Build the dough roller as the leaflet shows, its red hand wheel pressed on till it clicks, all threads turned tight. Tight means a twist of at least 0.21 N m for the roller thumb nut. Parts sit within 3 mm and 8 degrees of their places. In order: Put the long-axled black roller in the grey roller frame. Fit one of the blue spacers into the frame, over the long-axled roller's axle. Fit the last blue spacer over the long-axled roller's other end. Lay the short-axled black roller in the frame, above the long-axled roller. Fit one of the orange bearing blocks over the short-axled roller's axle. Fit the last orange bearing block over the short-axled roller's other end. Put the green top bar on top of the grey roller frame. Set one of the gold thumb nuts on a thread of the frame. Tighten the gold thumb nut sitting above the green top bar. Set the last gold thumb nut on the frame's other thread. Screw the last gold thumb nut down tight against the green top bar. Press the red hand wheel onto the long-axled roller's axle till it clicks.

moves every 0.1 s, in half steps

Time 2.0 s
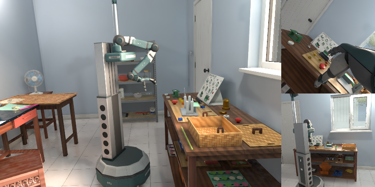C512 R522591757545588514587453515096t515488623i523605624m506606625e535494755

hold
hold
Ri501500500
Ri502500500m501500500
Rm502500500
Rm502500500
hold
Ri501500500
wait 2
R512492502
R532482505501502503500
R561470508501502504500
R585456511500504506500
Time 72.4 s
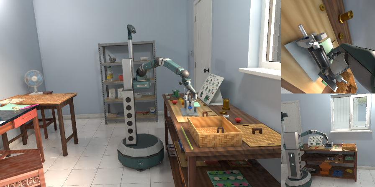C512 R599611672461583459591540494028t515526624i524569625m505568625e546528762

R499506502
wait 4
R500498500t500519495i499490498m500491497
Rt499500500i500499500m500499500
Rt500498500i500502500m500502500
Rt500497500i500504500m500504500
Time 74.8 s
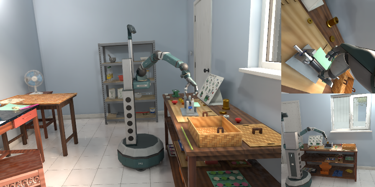C512 R604595685466589469593528476048t515515624i524579625m507578625e545513770

R505446570509548469500
R503448571510550465500
R501454570510550465500
R498468571512548464500
R498484571512548464500
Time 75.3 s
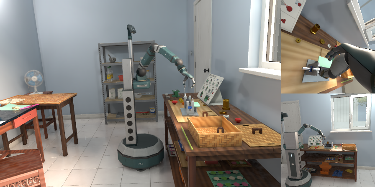C512 R605585704487599489579504438048t515515624i524579625m507578625e537494785

R495502570515546463500
R493518569516546461500
R491536569518546462500
R488554570518544460500
R486570569518542460500
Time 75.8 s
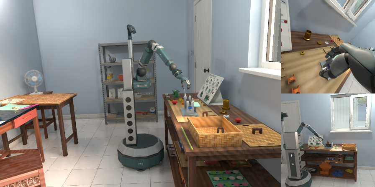C512 R603593723522598503546492411048t515515624i524578625m507578625e532486794

R485578569519540458500
R483586566521538459500
R482590564521536459500
R486586552518530466500
R489574537514520477500
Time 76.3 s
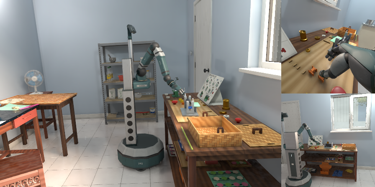C512 R600615739555583506514498401048t515515624i524578625m507578625e539491790

R495556520509512486500
R499538508
R499522502
hold
hold
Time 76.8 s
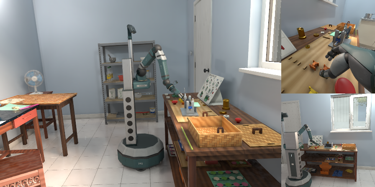C512 R600622741558581506510500401048t515515624i524578625m507578625e544498785

hold
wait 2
R502516501t501505500i500495500m500495500
R503532499
R503540499m500495500
R500538500t500503499i500499500m500498499
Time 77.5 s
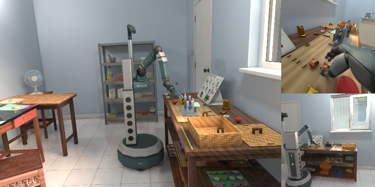C512 R600627740558581507511500401039t515519624i524574625m507573625e547502783

R500530500t501514497i499494499m500493498
R500522500t500504499i500498500m500497499
Rt501511498i500494499m500494499
Rt499494502i501502501m500504502
R500500500
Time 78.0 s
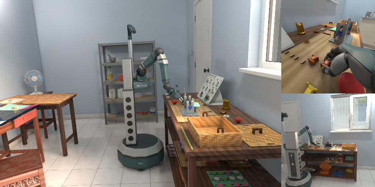C512 R600632740558581506511500401025t516528623i524570625m507568624e549506780

Rt499492502m500505501
Rt500499500i499500500m500499500
Rt501507499i499497499m500496499
R500500500499498502500t501515497i499493499m499492498
R500498500498492512500t502521494i499490498m499490497
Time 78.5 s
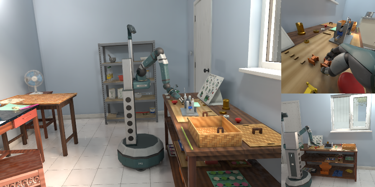C512 R600632740558581507511500401025t516529624i523569625m506568625e549506780

R503496499497482522500t501518494i499491498m500491497
R504496499493474532500t499493501i501501500m500502501
R506496500491468533500t499491502i501501501m500503501
R506496500492470529500t499491502i501501501m500503501
R504496499495480520500t500496501
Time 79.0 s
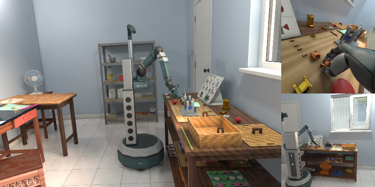C512 R600632740534593512533500406030t515524625i524569626m506569625e548502783

R500498500501502498500t501500500m500499500
R496502501507522479500t500502500m500499500
R494504500508524477500
R496502501503516484500
R497502501501508492500
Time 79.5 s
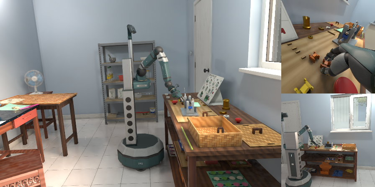C512 R600632740544589510523500403029t515525625i524569626m506569625e548503782

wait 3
R500500500500500500500
hold
hold
Rt500506500i500493500m500495500
hold
Rt500506500i500493500m500495500
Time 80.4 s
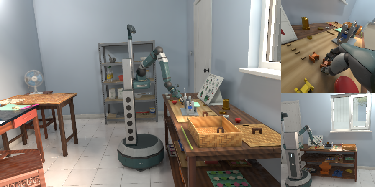C512 R600632740545589510522500402023t515527625i524565626m506566626e548503782

Rt501504499i499497499m500499499
Rt501509497i499496498m500497498
Rt501514496i499494498m500495498
R500494500t501515496i499493498m500494498
R500484500i499492498
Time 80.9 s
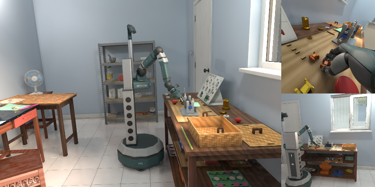C512 R600632740545589510522500402021t515529624i524564626m507565625e548503782

R500470500t502514496m499493498
R500458500
R499444491500502500500
R499428478500504500500
R495416460500508500500
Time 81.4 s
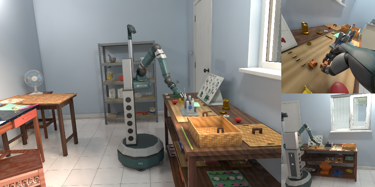C512 R600619738546588509521500402021t515529624i524564626m506565625e541494788

R492410438500510500500
R487412421500512500500
R486414413500514500500
R487422404500514500500
R490432395500514500500
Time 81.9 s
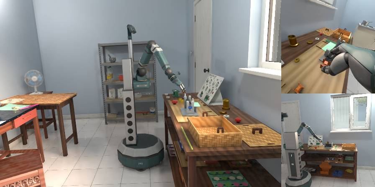C512 R597596718547588504509500400021t515529624i524564626m506565625e531487791

R493448387500514500500
R495462382500514500500
R496476376498512499500
R500488373498512499500
R500496373498512499500
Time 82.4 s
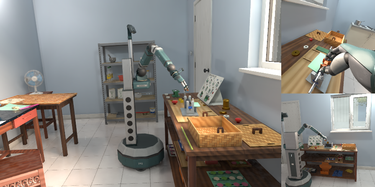C512 R597587687547588500498501400021t515529624i524564626m506565625e532495779

R497502374498510499500
R494506377498510499500
R491508378498510499500
R490516395499510497500
R490526420
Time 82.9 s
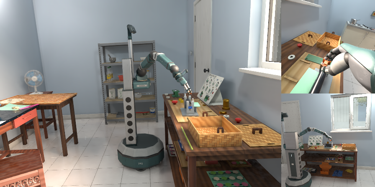C512 R596589655547588496489501401021t515529624i524564626m506565625e535516762

R492530449498504499500
R496528475
R498520493
R498508499
hold
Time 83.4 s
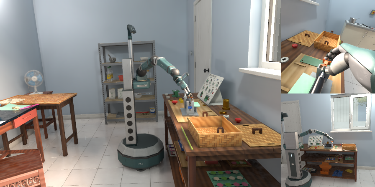C512 R595594648547588494487501401021t515529624i524564626m506565625e535525757

hold
hold
hold
R500510500499502497500
R500518500
R499524502499502497500
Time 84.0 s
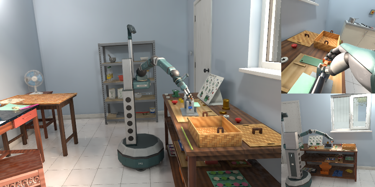C512 R595597648548587493486500401021t515529624i524564626m506565625e535525757

R499524502
R499526502498500499500
R500524500498500499500
R500526500
R500526500
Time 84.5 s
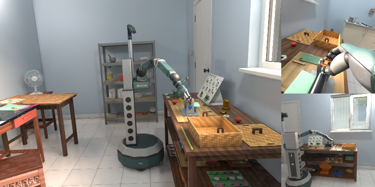C512 R595603648549587492486499401021t515529624i524564626m506565625e536528756

R500524500
R500518500
R500508500
hold
hold
R500500500t500507499i499496499m500497499
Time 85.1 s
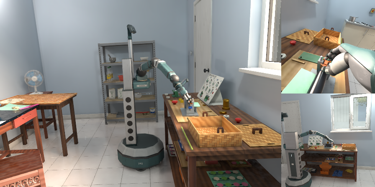C512 R595607648549587492486499401021t515529624i524564626m506565625e536530756

Rt499500500i500499500m500499500
Rt500498500i500502500m500502500
Rt500496500i500504500m500504500
Rt500494500i500507500m500506500
Rt500493500
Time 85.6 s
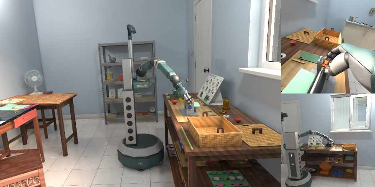C512 R595607648549587492486499401027t515526624i524569626m506569626e536530756

Ri500503500m500502500
Rt501495500
Rt500495500i500499499
Rt500495500
R500494500t500495500
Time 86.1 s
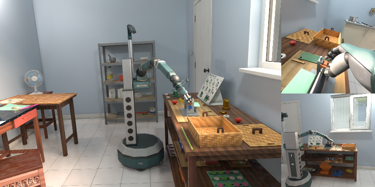C512 R595607648549587492486499401032t515524624i524571625m506571626e536530756

R500482500t500494500
R499468504t500495501
R500458506t500501500
R505456521500498500500t500504500
R512458544500496500500
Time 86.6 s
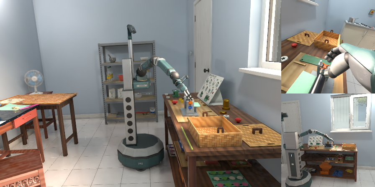C512 R595599650549587492486499401036t515520624i524571625m506571626e535524758

R517462574501496498500
R519468598501494498500
R519472615501492498500
R519472623501490498500
R516474626501490496500
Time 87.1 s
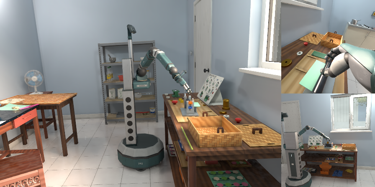C512 R600590676551586495493499400034t516522624i524571625m506571626e534502773

R516480626501490496500
R517490629501490496500
R519504627501488496500
R522522624501486496500
R526540619503486497500
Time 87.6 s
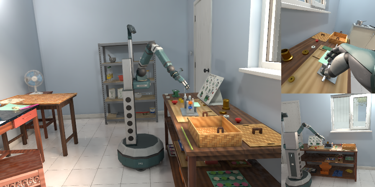C512 R603589708555584500502498400034t516522624i524571625m506571626e532488789

R532558610503486497500
R535574601501486496500
R534586592501486496500
R530590584503488497500
R525586568503490497500
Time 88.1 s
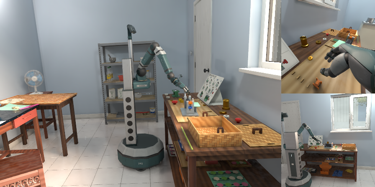C512 R610608734557582508514500401034t516522624i524571625m506571626e541492790

R517574548501494496500
R509558529501496498500
R506538515
R502520505
hold
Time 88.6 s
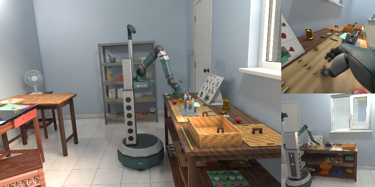C512 R613622741558581510518500402034t516522624i524571625m506571626e549500787

R500502500
hold
hold
hold
R500514500t500499500i500502500m500501499
R500532500
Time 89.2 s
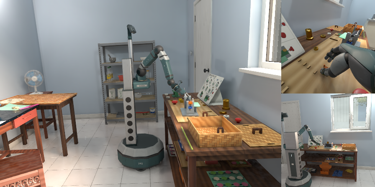C512 R613623741558581510518500402034t516522624i524571625m506571626e550501786

R502542501
R503538499m500501500
R500530500
R498522499
R498512499
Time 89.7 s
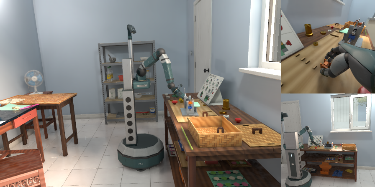C512 R613632741558581510518500402036t515522624i524573625m506572625e554508783

hold
hold
Rt500503500i500496500m500496500
Ri499499500m500499500
Rt500508499i499497500m500497500
Rt501512498i499495499m500495499
